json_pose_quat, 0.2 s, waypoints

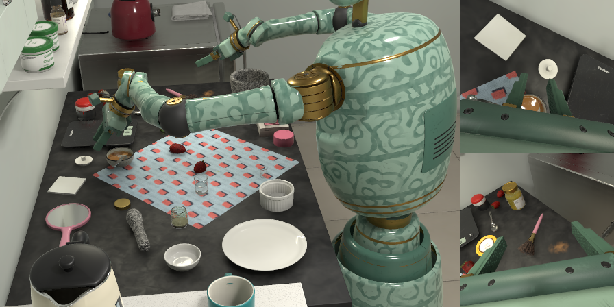R 739 -105 163, 84 18 -52, 22 -98 2, 110. L 706 415 83, 45 37 -81, 76 -63 14, 34. Base. Camera -711 1485 1016, 57 -66 -49, -77 -64 -3
{"right": {"position": [0.739, -0.105, 0.163], "rotation": [0.045, -0.866, -0.100, -0.488], "gripper": 0.110}, "left": {"position": [0.706, 0.415, 0.083], "rotation": [0.067, -0.852, -0.425, -0.298], "gripper": 0.034}, "base": [0.000, 0.000, 0.000]}

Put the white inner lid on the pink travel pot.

{"right": {"position": [0.739, -0.105, 0.164]}, "left": {"position": [0.717, 0.416, 0.081], "rotation": [0.061, -0.883, -0.327, -0.332]}}
